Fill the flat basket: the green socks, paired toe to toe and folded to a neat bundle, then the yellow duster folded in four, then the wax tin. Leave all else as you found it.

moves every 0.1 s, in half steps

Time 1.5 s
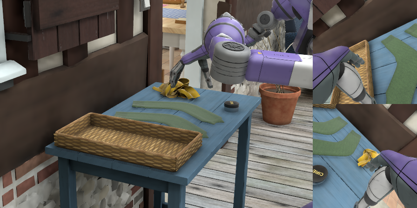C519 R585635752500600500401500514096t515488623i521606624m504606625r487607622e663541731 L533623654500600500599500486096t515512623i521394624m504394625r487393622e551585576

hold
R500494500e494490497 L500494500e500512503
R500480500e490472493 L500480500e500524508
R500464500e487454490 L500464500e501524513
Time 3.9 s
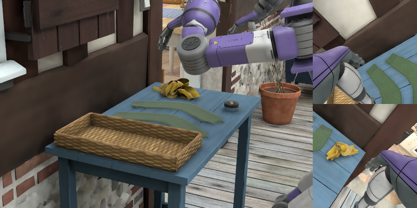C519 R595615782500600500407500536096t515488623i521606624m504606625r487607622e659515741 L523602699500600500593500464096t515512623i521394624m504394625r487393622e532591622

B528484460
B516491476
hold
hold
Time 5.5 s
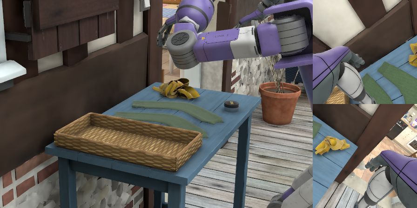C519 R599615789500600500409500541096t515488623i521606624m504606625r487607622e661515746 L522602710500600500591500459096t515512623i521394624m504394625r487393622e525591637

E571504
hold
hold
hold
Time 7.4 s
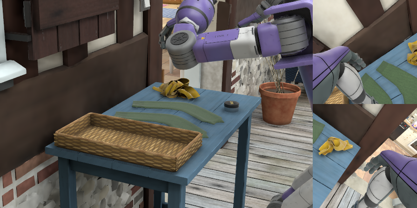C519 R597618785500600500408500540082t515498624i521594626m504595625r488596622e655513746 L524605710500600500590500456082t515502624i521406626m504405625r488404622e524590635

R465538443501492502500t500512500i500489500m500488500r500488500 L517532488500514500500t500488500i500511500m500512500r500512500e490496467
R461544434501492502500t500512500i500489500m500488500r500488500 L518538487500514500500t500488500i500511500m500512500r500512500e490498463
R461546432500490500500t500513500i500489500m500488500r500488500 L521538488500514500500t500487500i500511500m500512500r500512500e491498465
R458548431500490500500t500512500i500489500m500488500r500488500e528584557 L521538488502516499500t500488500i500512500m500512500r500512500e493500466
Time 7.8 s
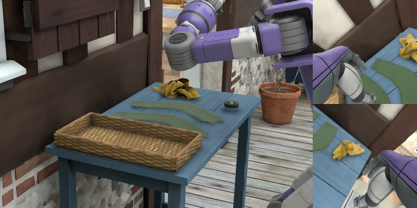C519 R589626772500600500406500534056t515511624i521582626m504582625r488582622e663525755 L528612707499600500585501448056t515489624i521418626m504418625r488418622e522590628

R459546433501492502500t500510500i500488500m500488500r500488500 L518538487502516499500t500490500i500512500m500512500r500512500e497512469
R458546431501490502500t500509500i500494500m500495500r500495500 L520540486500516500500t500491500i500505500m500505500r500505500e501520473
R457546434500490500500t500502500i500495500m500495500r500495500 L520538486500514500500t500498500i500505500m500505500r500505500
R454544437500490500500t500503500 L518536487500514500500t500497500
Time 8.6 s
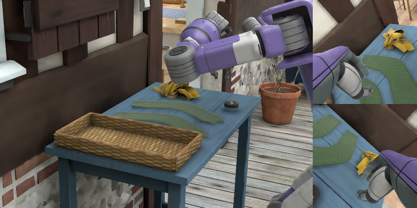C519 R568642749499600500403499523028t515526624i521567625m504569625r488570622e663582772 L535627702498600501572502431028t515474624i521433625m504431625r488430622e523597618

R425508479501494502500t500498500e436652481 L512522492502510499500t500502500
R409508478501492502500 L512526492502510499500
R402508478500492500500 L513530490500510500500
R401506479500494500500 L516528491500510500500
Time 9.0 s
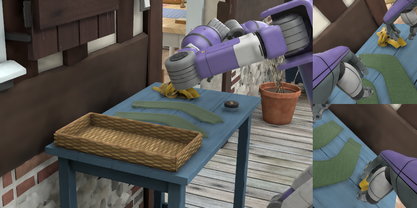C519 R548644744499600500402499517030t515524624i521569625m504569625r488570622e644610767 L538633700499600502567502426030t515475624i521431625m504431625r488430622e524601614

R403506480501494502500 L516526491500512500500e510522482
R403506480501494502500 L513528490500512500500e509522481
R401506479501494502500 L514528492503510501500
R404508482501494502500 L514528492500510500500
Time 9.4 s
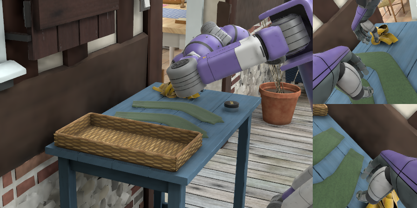C519 R526645740499600500401499512030t515524624i521569625m504569625r488570622e622619761 L542639698498600502560503420030t515475624i521431625m504431625r488430622e525605610

R403506480499492503500 L515528489500512500500
R403508480499494503500 L516528491500512500500
R407508483501494502500 L516528491500510500500
R408510482501494502500 L518530487500510500500
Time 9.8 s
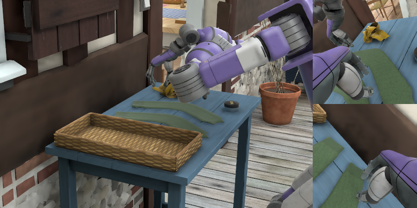C519 R505647736499600500400499507030t515524624i521569625m504569625r488570622e603619753 L545645696498600502553503415030t515475624i521431625m504431625r488430622e527608606

R419518482 L522532486502508499500
R433526482500498504500 L527536483
R448534482 L532536479500502500500
R459536483 L534534478e513518485
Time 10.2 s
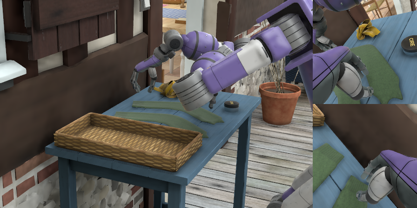C519 R491653731497600500400497505030t515524624i521569625m504569625r488570622e590617744 L551653692499600503550503414030t515475624i521431625m504431625r488430622e530613602

R472528486 L526528484
R483518492 L516518491
R493510499 L508510494500500500500
R498504501
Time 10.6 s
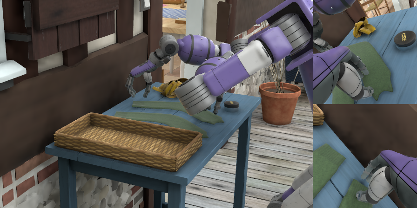C519 R488656729497600500400497505030t515524624i521569625m504569625r488570622e587617740 L554656690498600503550503414030t515475624i521431625m504431625r488430622e532615600

R500502500500500500500
hold
R500502500 L500502500
R500514500 L500516500
R499530498 L500530500
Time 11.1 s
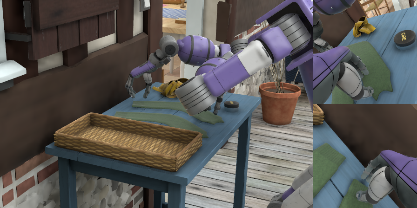C519 R488658730497600500400497505030t515524624i521569625m504569625r488570622e587618740 L554658690498600503550503414030t515475624i521431625m504431625r488430622e532616600

R501538497 L500536500
R502536499 L499536498
R500526500 L499526498
R500516500 L500516500
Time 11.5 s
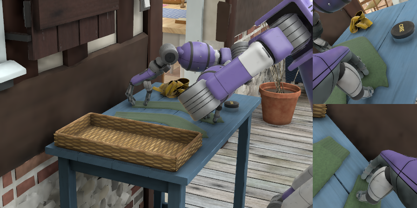C519 R488665729497600500400497505030t515524624i521569625m504569625r488570622e588620738 L554665690499600503550503414030t515475624i521431625m504431625r488430622e535618598

R500506500
hold
L500502500
hold
Rt500500501
hold
Rt500503500i500497500m500497500r500496500 L500504500t500498500i500503500m500503500r500504500
Rt500506500i500495500m500495500r500495500 Lt500496500i500505500m500505500r500505500
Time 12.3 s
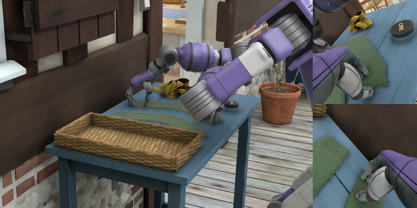C519 R488665729497600500400497505028t515525625i521567625m504568625r488568622e587620738 L554665690498600503550503414028t515475624i521432625m504432625r488432622e535619598

Ri500495500m500495500r500495500 Li500505500m500505500r500505500
Rt500506500i500495500m500495500r500495500 Lt500496500i500505500m500505500r500505500
Rt500505500i500495500m500495500r500495500 Lt500497500i500505500m500505500r500505500
Rt500506500i500495500m500495500r500495500 Lt500497500i500506500m500505500r500505500
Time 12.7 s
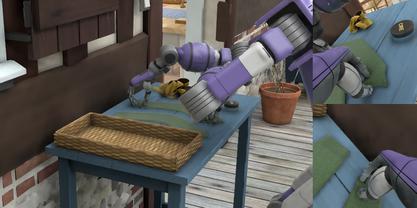C519 R488665729497600500400497505016t515531625i521561626m504561625r488561622e587620738 L554665690498600503550503414018t515471624i521438626m504439625r488439622e535619598

Rt500506500i500494500m500495500r500494500 Lt500496500i500506500m500505500r500505500
Rt500506500i500494500m500495500r500494500 Lt500496500i500506500m500505500r500505500
Rt500507500i500494500m500494500r500494500 Lt500496500i500507499m500505500r500505500
Rt500507500i500494500m500494500r500494500 Lt500496500i500507499m500505500r500506500
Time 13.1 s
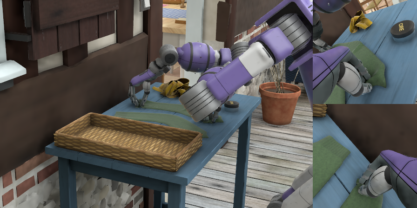C519 R488665729497600500400497505004t514536625i521555626m504555626r488554622e587620738 L554665690498600503550504414007t515467624i521445626m504445625r488445622e535619598

Rt501508499i500493499m500494499r500494500 Lt500496500i500507499m500505500r500506500
Rt501509499i500493498m500494499r500494500 Lt500496500m500505500r500506500
Rt501504498m500494499 Lt500495500i500505499m500505500r500505500
Rt501508497m500498499 Lt500495500i500505499m500505500
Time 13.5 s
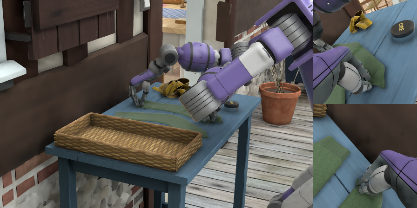C519 R488665729497600500400497505000t514537626i522552626m504551626r487548622e587620738 L554665690498600503550504414000t515464625i521449626m504450625r487451622e535619598

Rt502515495i499491497m500497498 Lt500494500
Rt502522493i498489496m501496497 Lt500496499i500502499m500501499
Rt503524492i498488495m501495497 Lt501488496i499507497m500504498
Lt502481493i499511496m500506497
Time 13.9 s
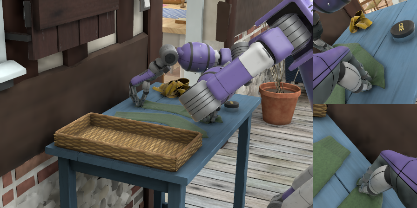C519 R488665729497600500400497505000t514538626i520552626m504551626r487547622e587620738 L554665690498600503550503414000t515464625i521450625m504452625r488453622e535619598

Lt502477492i499512495m501507497
hold
R499502503 L500502500i497512495
R499490503 L500490500497500499500
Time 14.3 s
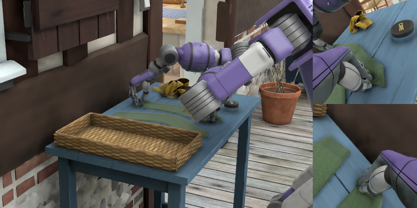C519 R488665729497600500400497505000t514539626i520552626m504552626r487547622e587620738 L554665690499600502550503414000t515462625i522449626m505454625r488453622e535619598

R500472500500502500500 L498472501497502497500e483480512
R499446498500504500500 L498446501494502496500e475466518
R499426498 L499426498489502496500e471460524
R497414499500502500500 L499414498489504494500e470454531
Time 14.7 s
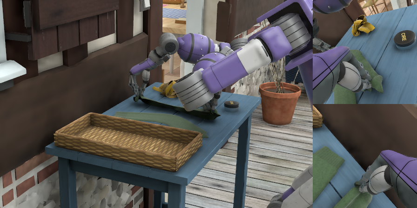C519 R487652729497600500400497507000t514539626i520552626m504552626r487547622e586617740 L554652689501600497549497413000t515462625i521448626m505454625r488453622e530613602

R499416498500504500500 L497414499488504492500e470452531
R498414496500504500500 L497414499488504492500e472448535
R498422496 L499422498489504494500
R498444496499502498500e486470508 L500444500492502497500
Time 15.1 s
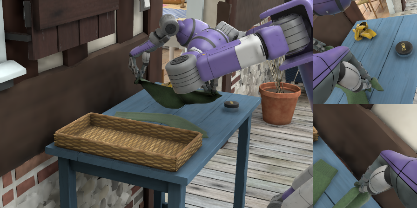C519 R487635728497600500400497509000t514539626i520552626m504552626r487547622e583611742 L554635689506599489546487412000t515462625i521448626m505454625r488453622e524602609

R499464498 L498464501495502498500
R498484501 L498484501
R500496500 L500496500499500498500
hold
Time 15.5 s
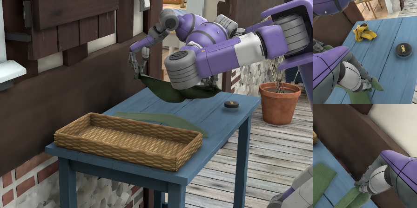C519 R487631728497600500401497510000t514539626i520552626m504552626r487547622e582607743 L554631689507599487546485412000t515462625i521448626m505454625r488453622e523599611

R500500500
hold
hold
hold
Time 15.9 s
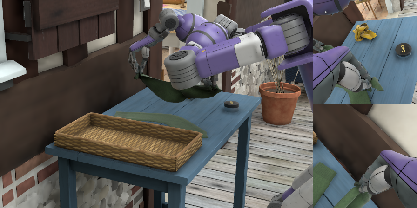C519 R487631728497600500401497510000t514539626i520552626m504552626r487547622e582607743 L554631689507599487546485412000t515462625i521448626m505454625r488453622e523599611

hold
R496510491 L490510492502500504500
R492524477 L478524481501500508500
R486540460 L468540468502500514500
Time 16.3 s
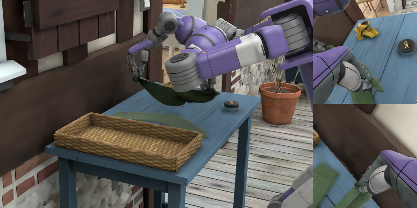C519 R486635725497600500401497510000t514539626i520552626m504552626r487547622e581608741 L550635686503599488546488412000t515462625i521448626m505454625r488453622e524600607

R481554447 L458552455505502520500
R476562436 L457560443504502524500
R472562434 L461564439504500524500
R472560434501500502500 L469560437504500523500e532508415
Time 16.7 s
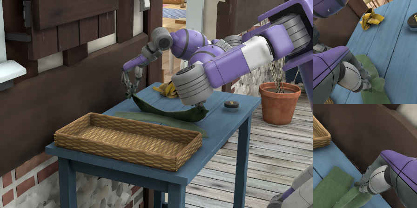C519 R480648711498600500401498510000t514539626i520552626m504552626r487547622e578612731 L541648674485598491547499412000t515462625i521448626m505454625r488453622e529604589

R472558434 L473558435500500520500
R474552442 L475552441499500513500
R476548447e479492454 L476548447501500506500
R481542458e481484469 L481542458
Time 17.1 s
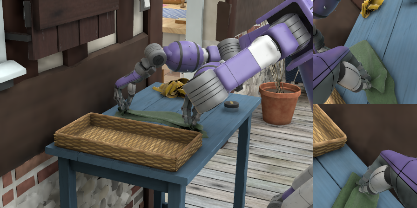C519 R475660698497600500401497510000t514539626i520552626m504552626r487547622e573613720 L535659661477597491547503412000t515462625i521448626m505454625r488453622e536604573

R488532473e484486479 L487534471
R493524485e491492489 L493524484500500500500
R496514495t503521492e494494496 L497516493
R497506497t502514494i500493497m500499498r499505500e496494500 L500508496t501488495i500506497m499498499r499495500
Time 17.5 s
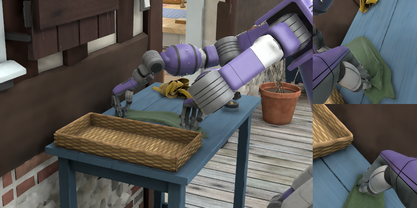C519 R473664696497600501401497510000t514539626i520552626m504552626r487547622e570611717 L534664658477597491546503411000t515462625i521448626m505454625r488453622e539603568

R497502499t502498498i501506500m499509500r500512500e496492502 L503502497t501502499i500493500m499486501r500487500
R498502501t501488499i501514500m500515500r500520500e496492502 L504500494t500513499i500485500m499481501r500479500
R496500502t501485500i500516500m500513500e495492502 L503500492t500516500i500484500m500485500r500482501
Ri500511499m500509500r500509500e495490502 L503500492i500487499m500489499r500490500
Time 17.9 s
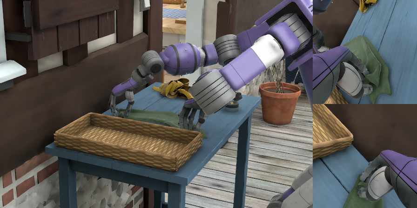C519 R473664695497600501401497510023t515528624i521566626m504566625r487566622e570609717 L535664657477597491546503411024t515473624i521434626m504436625r487432622e540603567

R498502501t500495500i500504499r500504500 L504500494t500505500i500492499m500494500
R496500500m500501500 L504500494
R496502500e494490501 L505500491i500500501
R496500500e493488503 L503500492
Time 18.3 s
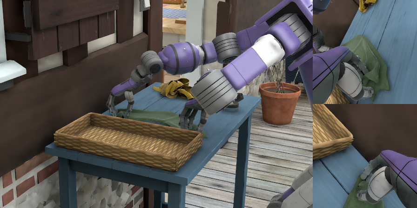C519 R472664696497600501401497510028t515525624i521568625m504568625r487569622e569607717 L536664655477597491546503411031t515476624i521429626m504431625r487431622e541602565

Re496492502 L502500495i500502500
L503500497
Rt500501500
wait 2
R500498500 L498498501t500501500i500499500m500499500r500498500
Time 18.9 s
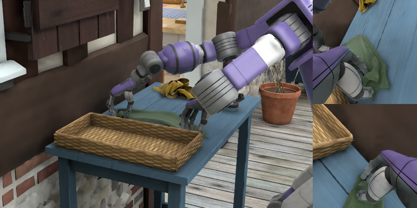C519 R472664696497600500401497510027t515526624i521568625m504568625r487569622e568606717 L536664654477597491546503411031t515476624i521430625m504431625r487431622e541602565

R501484502e497490512 L497490503t500506500i500494500m500493500r500493500
R504468505e497480528 L495482509t500512500i500488500m500488500r500489500
R513450514e503478545 L489470520502498499500t500514500i500486500m500486500r500488500
R519438527500502500500 L484462532503492497500r500490500
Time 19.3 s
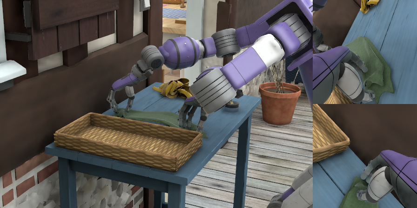C519 R473658697497600501401497510027t515526624i521568625m504568625r487569622e568603723 L535660656477597492547504412052t515486624i521419625m504420626r487420622e539601566

R529446550499504498500 L478466547504484494500
R537458571499506498500 L473474561507478492500
R542472584499506498500 L471482568508474490500
R545476589499506498500 L472486570510470489500e470518575
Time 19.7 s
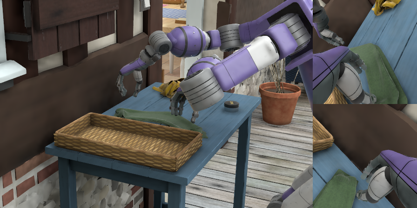C519 R480648711497600501401497514027t515526624i521568625m504568625r487569622e575601738 L529655669485599493560504420062t515491624i521415625m504415626r487414622e533604579

R547478593499508498500 L471486572510470489500
R546476596499508498500 L470488570510470489500
R544480592499506498500 L474488564510472489500
R544480592499506498500 L477490556508476490500
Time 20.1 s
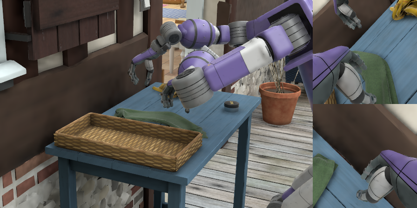C519 R491643731498600500402498519027t515526624i521568625m504568625r487569622e587600753 L524652684495600498577503436062t515491624i521415625m504415626r487414622e529608595

R547478593501508497500 L483494541506482493500
R547478595501508497500 L489496525504488498500
R547478595499508498500e552480542 L496498511
R546478591499506498500e550478539
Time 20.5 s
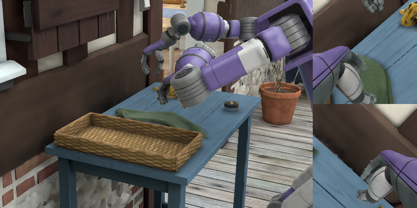C519 R501638752499600500403499525027t515526624i521568625m504568625r487569622e599597763 L521651691498600501583502444062t515491624i521415625m504415626r487414622e528609602

R544476592499506498500e550480532
R545478594499508498500e548482529
R542480588500508500500e544482524
R540480583502506499500
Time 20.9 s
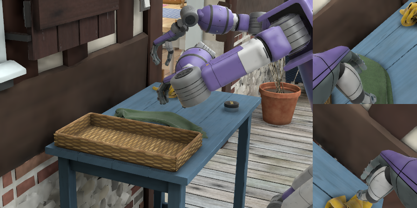C519 R511634772499600500405500530027t515526624i521568625m504568625r487569622e609593769 L521651691498600501583502444062t515491624i521415625m504415626r487414622e528609601

R531484563502504499500
R520492539499504498500
R509496520
hold
